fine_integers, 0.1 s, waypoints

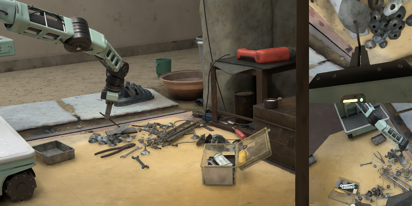R 755 199 89, -21 22 -95, -38 -92 -13, 4. Camera -25 -1762 657, 45 86 -24, 88 -47 -6
75492,19874,8889,-28865,5429,3756,438

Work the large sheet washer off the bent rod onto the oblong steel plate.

75173,20075,10240,-28833,5423,3828,0
